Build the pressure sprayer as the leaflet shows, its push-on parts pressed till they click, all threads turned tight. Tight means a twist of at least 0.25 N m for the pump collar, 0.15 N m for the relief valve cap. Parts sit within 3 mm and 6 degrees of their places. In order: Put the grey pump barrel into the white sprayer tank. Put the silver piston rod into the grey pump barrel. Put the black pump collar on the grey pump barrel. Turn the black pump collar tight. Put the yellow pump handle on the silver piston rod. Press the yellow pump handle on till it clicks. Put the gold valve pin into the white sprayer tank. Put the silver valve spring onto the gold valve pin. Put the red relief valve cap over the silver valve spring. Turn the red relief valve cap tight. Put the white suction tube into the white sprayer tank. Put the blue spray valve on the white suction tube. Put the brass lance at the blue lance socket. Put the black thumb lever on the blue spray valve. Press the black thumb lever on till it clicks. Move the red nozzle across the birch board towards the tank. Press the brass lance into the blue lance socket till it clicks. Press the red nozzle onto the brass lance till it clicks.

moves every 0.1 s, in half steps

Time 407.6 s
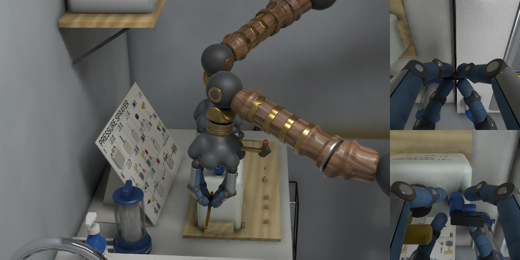C526 R510706629500600500422500437046t500468678i533500679m500533679r468500679e585612700 L504704580488599501561508422017t500518678i518500678m499482678r481499678e600658527

R504462502 L505498509
R503448500 L507498521
R503434503500498500500 L508498540501502501500
R507424507500496503500e490464521 L510498557
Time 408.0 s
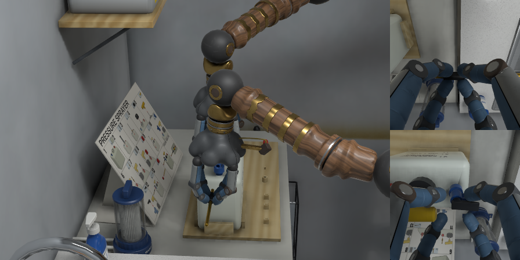C526 R510695629499600500423500437046t500468678i533500679m500533679r468500679e584608703 L505704584488599502561509421017t500518678i518500678m499482678r481499678e599659529

R512420522501492507500e492462544 L514498570e470502518
R522420543501490510500e498466568 L515498580501500499500e457490507
R531436567501488510500e508478589 L514498578503500500500e459494512
R538462586503486509500e520488602 L513498568
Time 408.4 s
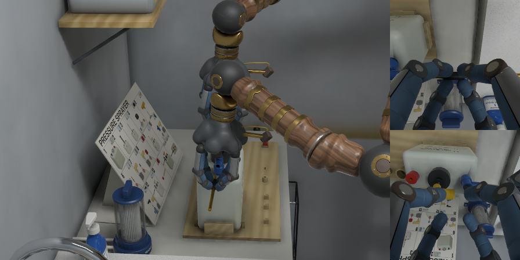C526 R514679638492600501428495431046t500468678i533500679m500533679r468500679e584601720 L507704600488599503561509421017t500518678i518500678m499482678r481499678e592659532

R542490596504484510500e529500603 L511498553
R541508599505484509500e537510597 L508498537
R542524596507484507500e539512587 L507498521503502500500
R540532594508482506500e541510580 L504498507
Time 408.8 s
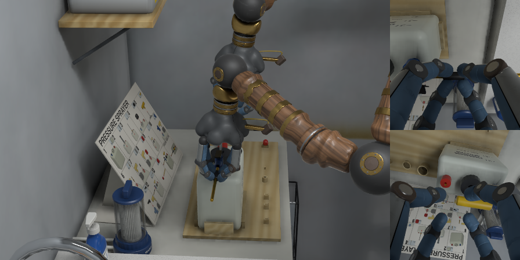C526 R522680659484599503437492423046t500468678i533500679m500533679r468500679e592602743 L509704609488599503560510421017t500518678i518500678m499482678r481499678e589660536

R539538593510482504500e542510573 L503498500
R539542590511482503500e542508565
R537544589511482500500e541508558
R537548589511484500500e538506552
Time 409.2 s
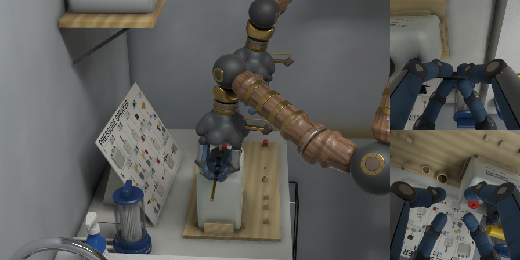C526 R530690679480598508449497414046t500468678i533500679m500533679r468500679e602604759 L509704609488599504560510421017t500518678i518500678m499482678r481499678e589660536

R536550587511484497500e536504546
R535552586514482495500e530500538
R533554584514482492500
R533556581514484489500
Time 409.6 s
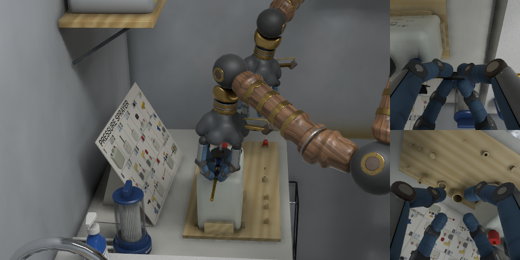C526 R537702698482597515461507408046t500468678i533500679m500533679r468500679e610605768 L509704609488599504560510421017t500518678i518500678m499482678r481499678e589660536

R532556583514484489500
R532558580516484488500e514500514
R531560579514486486500e507500507
R531562579516488485500e506506503
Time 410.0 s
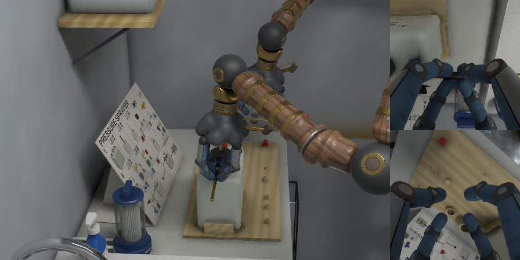C526 R544715716489597523474520406046t500468678i533500679m500533679r468500679e614605772 L509704609488599504560510421017t500518678i518500678m499482678r481499678e589660536

R529564577515488483500e504512499
R529564574513488485500e504518496
R528564570513490485500e499518490
R525562561512490486500
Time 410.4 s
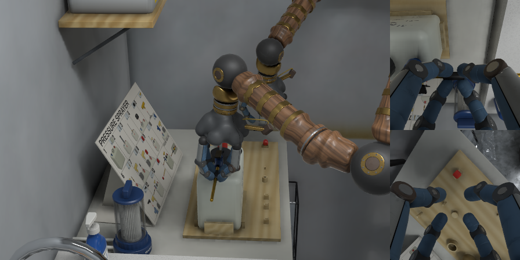C526 R550730733498595533486532406046t500468678i533500679m500533679r468500679e616608772 L509704609488599504560510421017t500518678i518500678m499482678r481499678e589660536

R521556549509492489500
R516550534506496492500
R509540521504498496500
R507532507
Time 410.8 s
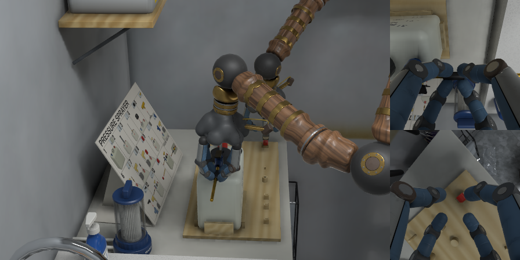C526 R553741742504593537492537408046t500468678i533500679m500533679r468500679e616614769 L509704609488599504560510421017t500518678i518500678m499482678r481499678e589660536

R504520502
hold
hold
hold
hold
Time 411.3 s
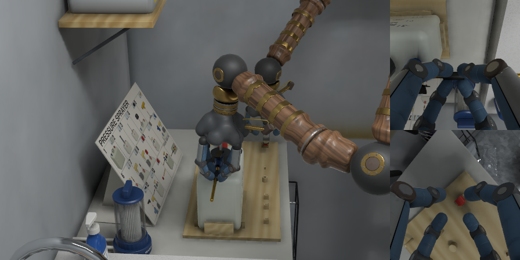C526 R553744742503593538492538408046t500468678i533500679m500533679r468500679e616616768 L509704609488599504560510421017t500518678i518500678m499482678r481499678e589660536

hold
hold
R501500499
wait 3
L504498507
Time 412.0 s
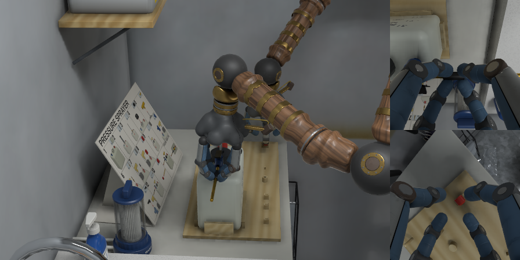C526 R553744742503593538492538408046t500468678i533500679m500533679r468500679e616616768 L509704609488599504560510421017t500518678i518500678m499482678r481499678e589660536

L505498511497498500500
L504498510
L504498507
L504498507
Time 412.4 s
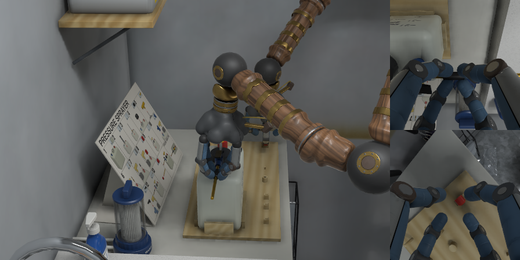C526 R553744742503593537492538408046t500468678i533500679m500533679r468500679e616616768 L509704611488599503561509421017t500518678i518500678m499482678r481499678e588661537

L504498507
L505498509
L505498511
L504496513
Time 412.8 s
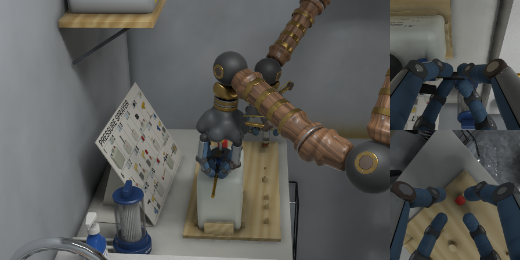C526 R553744742503593538492538408046t500468678i533500679m500533679r468500679e616616768 L509704613488599503561509421017t500518678i518500678m499482678r481499678e587661538

L505496511
L504498510
L504498507
L504498504
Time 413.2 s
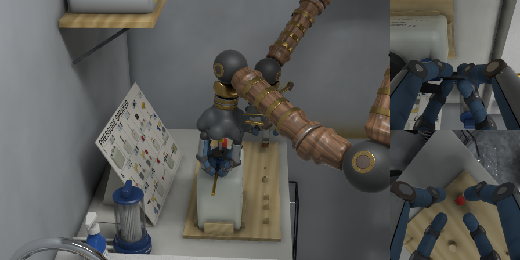C526 R553744742503593537492538408046t500468678i533500679m500533679r468500679e616616768 L509704615488599503561509421017t500518678i518500678m499482678r481499678e586661539

hold
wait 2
Rt500514501i494500500m500494500r505500500
Rt500522494
Rt500531483
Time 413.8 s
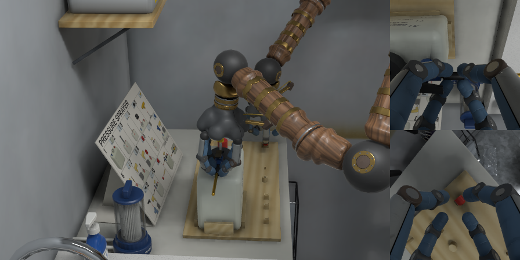C526 R553744742503593538492538408030t500479678i529500679m500529679r471500679e616616768 L509704615488599503561509421017t500518678i518500678m499482678r481499678e586661539

Rt500534474
Rt500529476
Rt500522479
Rt500519480
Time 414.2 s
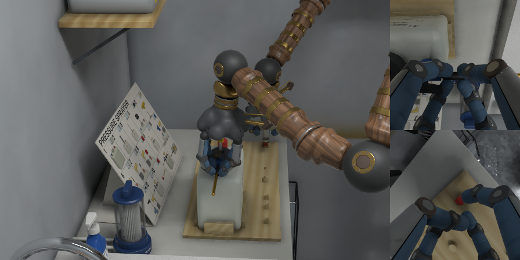C526 R553744742503593538492538408000t500518649i527500679m500527679r473500679e616616768 L509704615488599503561509421017t500518678i518500678m499482678r481499678e586661539

Rt500517474
Rt500511478
Rt500506487
Rt500501494
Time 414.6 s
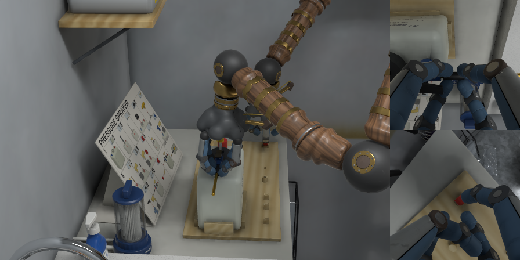C526 R553744742503593538492538408000t500534623i527500679m500527679r473500679e616616768 L509704615488599503561509421017t500518678i518500678m499482678r481499678e586661539

hold
R501500501t500499498
R501512501t500499498
R504524502t500500499
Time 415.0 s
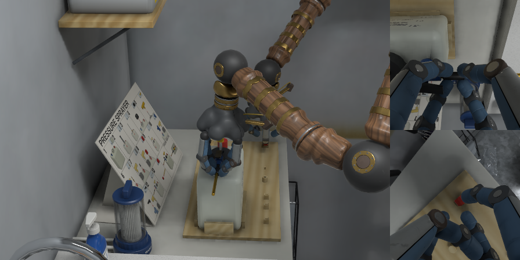C526 R553745742503593537492538408000t500534620i527500679m500527679r473500679e616617767 L509704615488599503561509421017t500518678i518500678m499482678r481499678e586661539

R504530502e495516483
R503530500
R503524500t500500501 L503498500
R504518502t500500502
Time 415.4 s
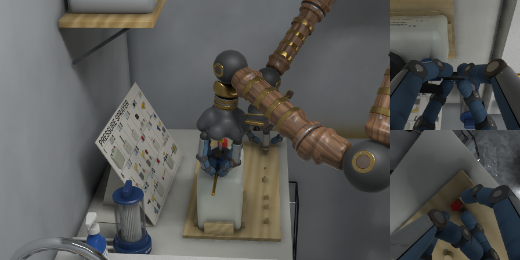C526 R553752742504593538492538408000t500534620i527500679m500527679r473500679e615620764 L509704615488599503561509421017t500518678i518500678m499482678r481499678e586661539

hold
R503500500
R503498500
Rt500500498
Ri495500500r505500500
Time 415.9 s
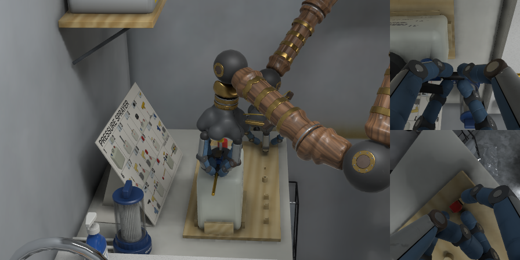C526 R553753742503593537492538408000t500534620i527500679m500527679r473500679e615621764 L509704615488599503561509421017t500518678i518500678m499482678r481499678e586661539

hold
Ri495500500r505500500
Rt500500501i495500500r505500500
Rt500500502i495500500r505500500
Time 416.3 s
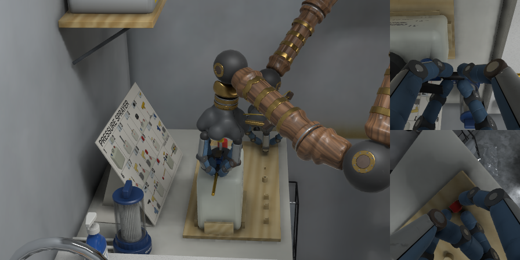C526 R553753742503593537492538408000t500534620i521500679m500527679r479500679e615621764 L509704615488599503561509421017t500518678i518500678m499482678r481499678e586661539

Ri495500500r505500500
Ri495500500r505500500
Ri495500500r505500500
Rt500500498i495500499r505500499
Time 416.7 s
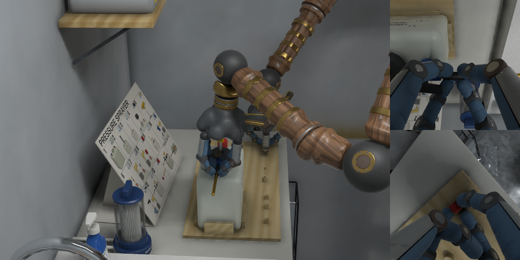C526 R553753742503593538492538408000t500534622i517500680m500527679r483500680e615621764 L509704615488599503561509421017t500518678i518500678m499482678r481499678e586661539

Ri495500499r505500499
Ri495500499r505500499
Ri495500499
Rt500500501i495501499r505500499
Rt500500502i495501499r505500499
